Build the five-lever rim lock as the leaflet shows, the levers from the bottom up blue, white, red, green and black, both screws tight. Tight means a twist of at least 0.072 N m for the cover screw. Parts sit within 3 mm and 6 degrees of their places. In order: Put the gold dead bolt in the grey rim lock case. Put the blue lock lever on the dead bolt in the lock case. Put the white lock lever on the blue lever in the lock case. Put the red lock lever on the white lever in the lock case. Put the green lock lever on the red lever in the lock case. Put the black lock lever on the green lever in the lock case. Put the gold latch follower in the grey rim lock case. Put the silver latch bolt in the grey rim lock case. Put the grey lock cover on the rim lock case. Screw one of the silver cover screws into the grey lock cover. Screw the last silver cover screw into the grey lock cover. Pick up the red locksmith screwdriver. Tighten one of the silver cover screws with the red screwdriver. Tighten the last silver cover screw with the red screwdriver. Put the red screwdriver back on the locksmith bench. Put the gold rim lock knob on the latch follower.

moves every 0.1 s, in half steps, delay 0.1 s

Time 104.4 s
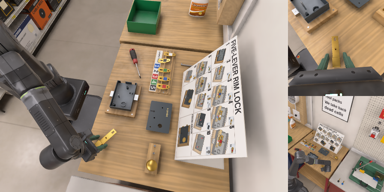C562 R449692298538584538570500429045e395583342

R498500502
R498500502500500500460
R498500502500500500460
R498500502500500500460
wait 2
R500500504500500500469
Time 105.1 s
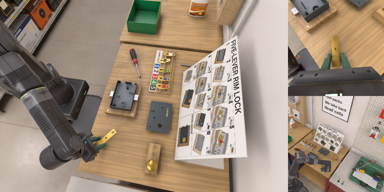C562 R449692298538584538570500429024e396583342

hold
hold
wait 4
R500456502
R500418504
R498426506498494500500
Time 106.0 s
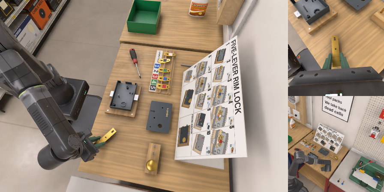C562 R449686298538584538570500429024e394583344

R501462514498484500500
R508480536498452502500
R511480561494418504500
R514480573488398505500
R512482577484392503500
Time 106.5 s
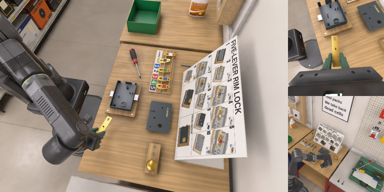C562 R451676307517587546594499466024e395581349

R512486577480392501500
R510488575480392497500
R510488573482392493500
R512490569488392491500
R512494567494392494500
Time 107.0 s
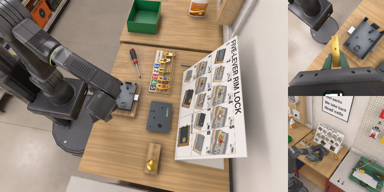C562 R454673327479594526578500563024e400579362

R514496567498392498500
R516498565502392504500
R518502565503392510500
R520506565499392516500
R520506565495394520500
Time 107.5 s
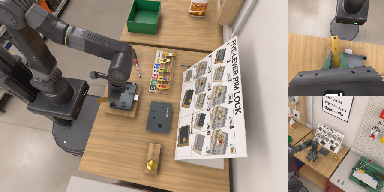C562 R459673345464593495487500599024e401578374

R522508565491394518500
R524510567489392515500
R524510567489392509500
R522512565492398506500
R516514545496430502500
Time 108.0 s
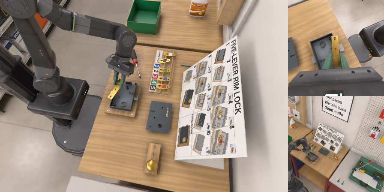C562 R466676363479586453409500541024e401578386

R507514522498464500500
R502510506
hold
R500498498502500500500
hold
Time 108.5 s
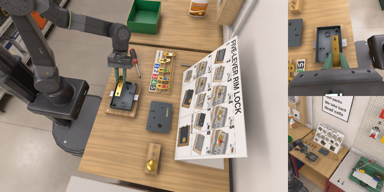C562 R467679368491585447401500517024e398578389

R498498500
hold
hold
R498498498
R496498496
hold
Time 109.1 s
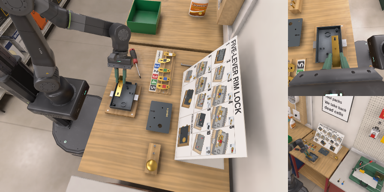C562 R467679368491585448401500516024e398578389

hold
hold
R500500500498498500500
R500502500
R498506500
R498508500
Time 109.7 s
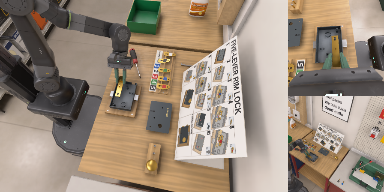C562 R467679368492584447401500516024e398578389

R498510500
R498514500
R498518500
R498520500
R498528500
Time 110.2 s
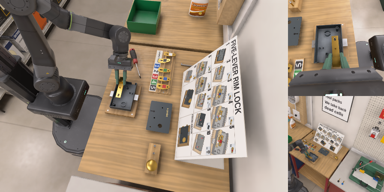C562 R467682368492584447401500515025e399578389

R498532500
R498530500
R498532500
hold
hold
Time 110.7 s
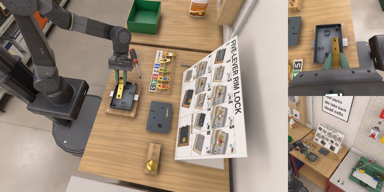C562 R467683368491584446401500516025e401578390

hold
hold
R498518500502500498500
R498506500500500500500
R498500500
R500494500498500500500
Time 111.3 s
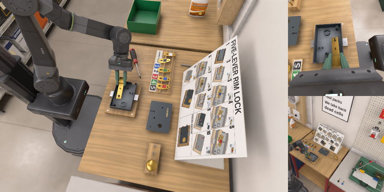C562 R467683368491584446401499516025e401579390

R500490498496502500500
R502490496492504502500
R502492496490506501500
R500496496492504502500
hold
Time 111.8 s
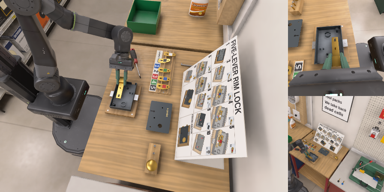C562 R468682367489581442402499518024e402579391

R498498498
hold
hold
R498502498500502500500
R498504498
R500506498
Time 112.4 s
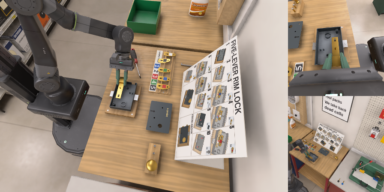C562 R468681367488580441402499519024e403579391

R498508500
R498512500
R498512500
R498510500
R498510500
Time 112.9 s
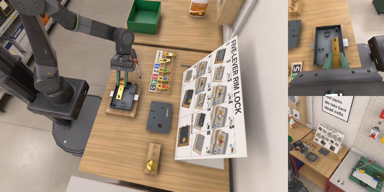C562 R468684367487580441402499520024e405580392

R500508500
R500506500
hold
hold
hold
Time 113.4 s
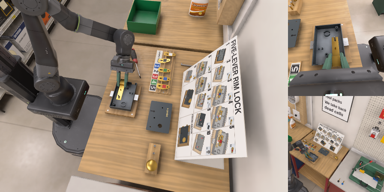C562 R468686367487579440402499519025e406581392

R498504498502502500515
R498504498502502500503
hold
R500502500504500498500
hold
hold
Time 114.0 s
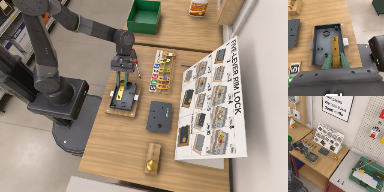C562 R468686367487579440402499520027e406581392

hold
hold
R498474498
R502450500500498500500
R518450503500484500500
R540470506502468500513
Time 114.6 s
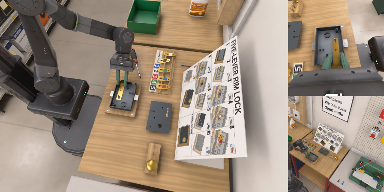C562 R468681367488580441402500519027e403579391

R564486508502452500500
R580496510502438500500
R585500513502430500500
R587500515502430500500
R587500515502430498500
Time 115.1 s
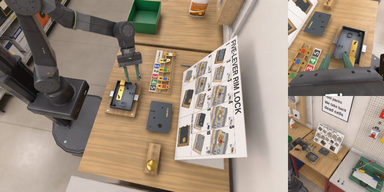C562 R488677370518581444406499467040e403579390

R589500517502428498500
R587500517502428500500
R587500517504430500500
R587498517504430500500
R585498519502430500500
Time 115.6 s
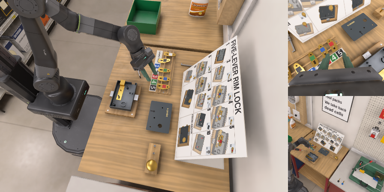C562 R510677374545582465440499420040e406580388

R573506516500438500500
R557514511502452500500
R532518506502472500500
R510518503
R498510502
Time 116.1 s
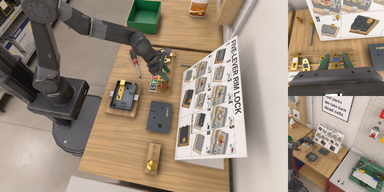C562 R527680378555583491484500401040e416584386

hold
hold
R498508500500498500500
R500516502500496500500
R498520502
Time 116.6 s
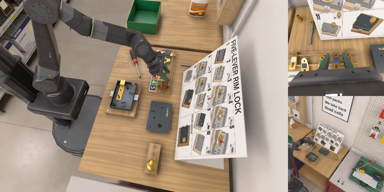C562 R527682378555583492485500401040e417585387

R498520500
R498518500
R498516500
R498510500
hold
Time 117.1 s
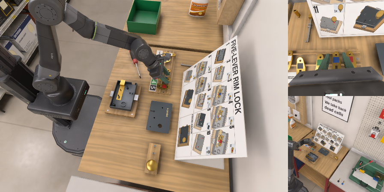C562 R527688378555583492487500401040e420586387

R496500498
R498500498500500500482
R498500500
hold
hold
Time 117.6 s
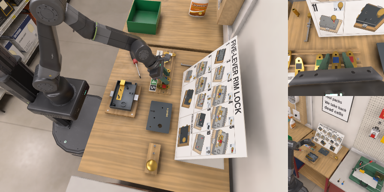C562 R527689378555583492486500401034e420587387

R498496500500500500494
hold
hold
hold
R498464498
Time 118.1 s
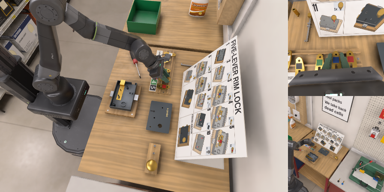C562 R527689378555583492486500401026e420587387

R496434498
R488440495500506500500
R476468491500516500500
R451486479500536500500
R424494468500554500500
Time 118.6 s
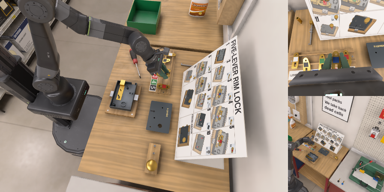C562 R524678377554583487478500402026e414583386

R412496463500564498500
R410498461500566498500
R408500461500568500500
R408500461500568502500
R408500463500566502500
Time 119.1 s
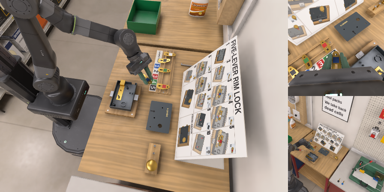C562 R500677367539583459427501432026e403579386

R408498463500566502500
R406500463500568502500
R406500465500568500500
R406500465500566500500
R410502467500562502500
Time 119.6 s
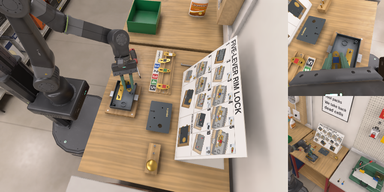C562 R476677357508583444401501487026e397577386

R439506479500544502500
R470512490500522502500
R490510497
hold
hold
